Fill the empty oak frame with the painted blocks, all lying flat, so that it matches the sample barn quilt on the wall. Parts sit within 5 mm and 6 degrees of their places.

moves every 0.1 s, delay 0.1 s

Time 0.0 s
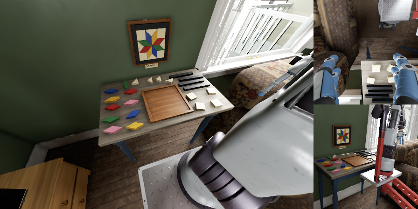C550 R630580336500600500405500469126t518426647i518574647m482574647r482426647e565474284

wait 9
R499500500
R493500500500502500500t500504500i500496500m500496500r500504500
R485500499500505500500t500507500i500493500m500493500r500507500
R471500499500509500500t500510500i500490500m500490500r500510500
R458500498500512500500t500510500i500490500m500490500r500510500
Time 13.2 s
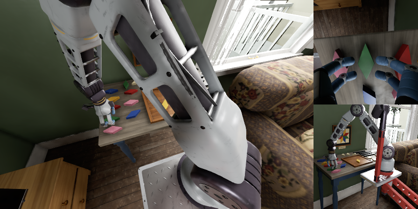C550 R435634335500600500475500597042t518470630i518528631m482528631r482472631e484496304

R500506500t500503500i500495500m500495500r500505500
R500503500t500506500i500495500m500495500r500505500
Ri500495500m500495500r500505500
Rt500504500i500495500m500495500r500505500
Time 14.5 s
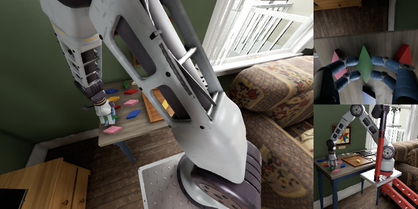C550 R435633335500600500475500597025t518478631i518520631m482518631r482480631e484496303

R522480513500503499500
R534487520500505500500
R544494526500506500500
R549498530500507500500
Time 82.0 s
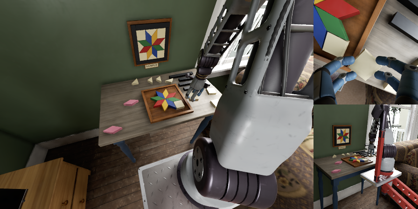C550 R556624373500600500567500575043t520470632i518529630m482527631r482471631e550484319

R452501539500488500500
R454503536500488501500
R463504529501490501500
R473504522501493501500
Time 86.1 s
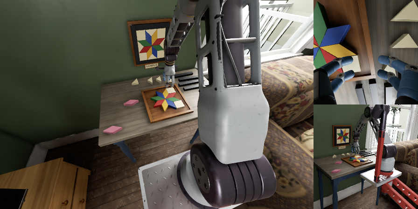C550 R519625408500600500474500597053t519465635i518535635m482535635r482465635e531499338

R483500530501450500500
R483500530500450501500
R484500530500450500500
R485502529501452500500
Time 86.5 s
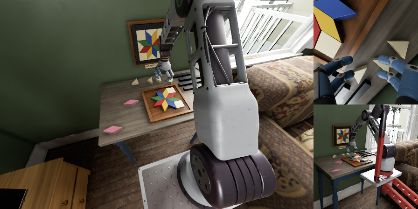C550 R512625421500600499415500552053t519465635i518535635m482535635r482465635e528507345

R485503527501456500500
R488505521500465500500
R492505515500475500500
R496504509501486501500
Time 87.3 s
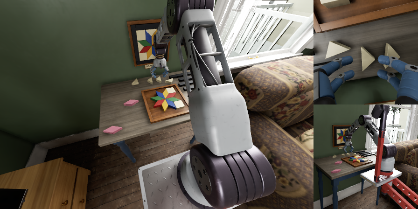C550 R505628433500600500401500486053t519465635i518535635m482535635r482465635e524519353

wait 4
R500502500t500503496i500497496m500497496r500504496
R500505500t500505496i500495496m500495496r500505496
R499510500
R499513500500499500500i500496499m500496499r500504499
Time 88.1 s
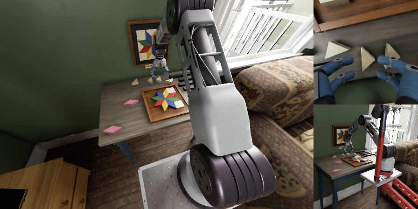C550 R505629433500600500401500486048t519468632i518532632m482532632r482468632e523519354

R499515499i500496499m500496499r500504499
R500515499t500501500i500495500m500495500r500505500
R500511500t500502500i500495500m500495500r500505500
R500506500t500504500i500495500m500495500r500505500
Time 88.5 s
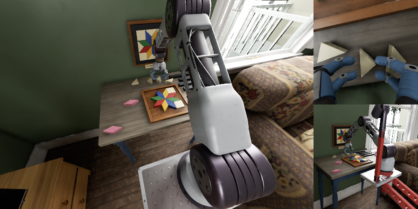C550 R505635433500600500401500485041t519470631i518527631m482528631r482472631e523522355

R500503500t500506500i500495500m500495500r500505500
Ri500495500m500495500r500505500
Rt500504500i500495500m500495500r500505500
Rt500503500i500495500m500495500r500505500
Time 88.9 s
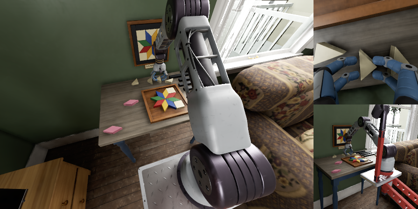C550 R505637433500600500401500485030t519476631i518522631m482522631r482478631e523523356

Rt500503500i500495500m500495500r500505500
Rt500504500i500495500m500495500r500505500
Rt500504500i500499500m500495500r500501500
Rt500500499i500499499m500499499r500501499
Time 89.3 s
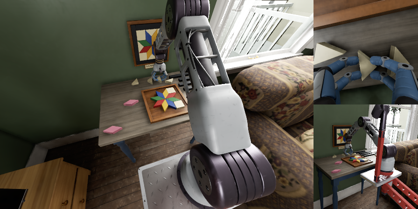C550 R505636433500600500401500485022t519479631i518517631m482517631r482483631e523523356

R500500500t500504497i500491495m500491495r500509495
R500496500t500509494i500484490m500484490r500517490
R501490500i500484491m500485491r500516491
R502481498m500484491
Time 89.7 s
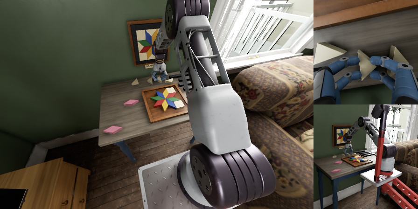C550 R505636433500600500401500485020t519480630i518517631m482516631r482483631e523523356

R503475494
R509476483500499500500i500483490m500484490r500517491
R517482471500497500500t499510495m500483490
R524489458500496500500i500482490r500518490
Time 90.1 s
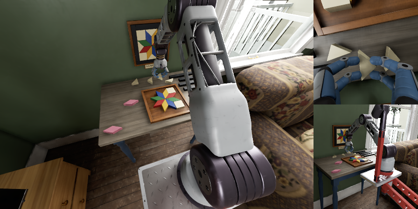C550 R507627429500600500401500484020t519480630i518517631m482516631r482483630e525515351

R529496449500496500500m500482489
R532499444500495500500i500482489r500519490
R532500443499495500500t501511494i500480487m500480487r500520488
R532500444499495499500t501512494i500479487m500479487r500522488
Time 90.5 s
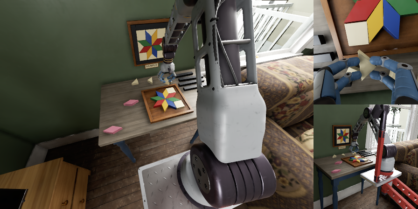C550 R519624409499600501403500478020t518480630i518517631m482516631r482483631e531499338

R531501447499495499500r500522487
R525503456499496500500
R519504467499497500500
R511504481
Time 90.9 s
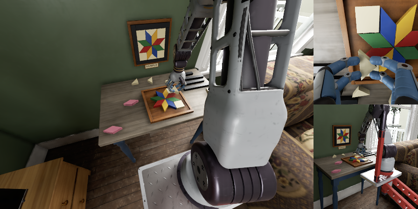C550 R532625386499600500404500471020t519481630i518517631m482516631r482482631e538489327

R505502492
R501501498
hold
hold
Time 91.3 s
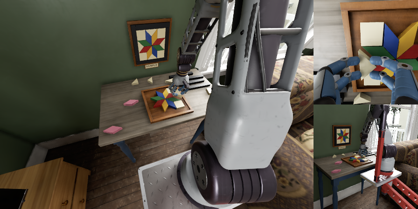C550 R536626381500600500405500470020t519481630i518517631m482516631r482482631e539488325

hold
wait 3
R500502500
R500504500500501500500
R500507500
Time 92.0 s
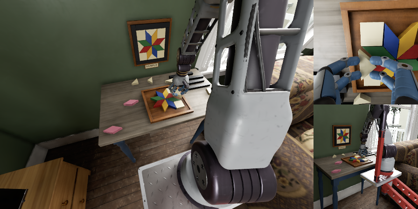C550 R536626381500600500405500470020t519481630i518517631m482516631r482482631e539488325

R500510500501501500500
R500511500
R500510500
R498507499
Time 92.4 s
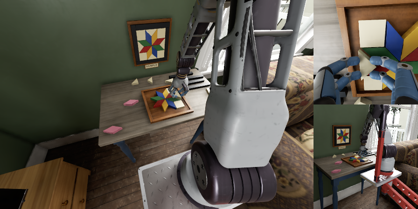C550 R536631381500600500404500471020t519481630i518517631m482516631r482482631e539490327

R497503499
R498502499
R499502500
R499501500
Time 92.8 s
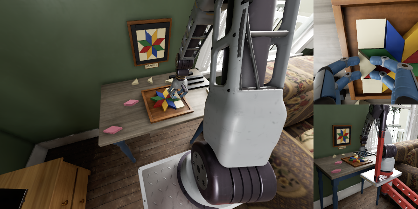C550 R535632380500600500404500471020t519481630i518517631m482516631r482482631e539491329

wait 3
Rt500506497i500488494m500489494r500512494
R500499500t500500499i500499500m500499500r500501500
Rt500499500i500501500m500501500r500499500
R500498500
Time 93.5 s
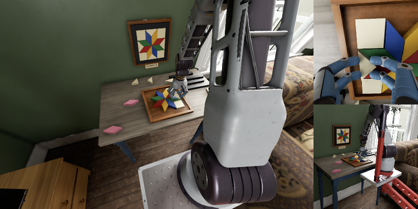C550 R535632380500600500404500471020t519481630i518517631m482516631r482482631e539491329

R499496501t500498500i500502500m500502500r500498500
R497492503t500497500i500504500m500505500r500497500
R490488510500501500500t500494501i500507500m500508500r500494500
R482485519500502500500t500492501i500510499m500510499r500492499
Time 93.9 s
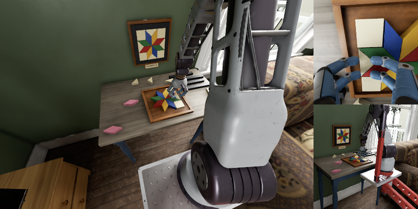C550 R534630381500600500404500471024t519479630i518518631m482518631r482480631e538490328

R472489530499503500500t500490502i500511500m500511500r500489500
R464494538499504500500t500491503i500511502m500511502r500489502
R460498543500505500500t500495502
R458499545501505500500r500496502
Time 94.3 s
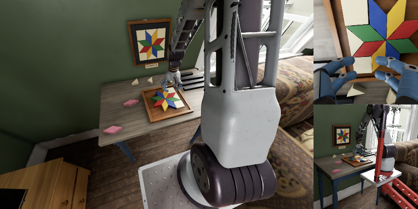C550 R522626393500600500403500475046t519468632i518530631m482530631r482470631e532493331

R457500546501505500500
R457501545500505501500
R459502544500505501500
R461503541501504500500
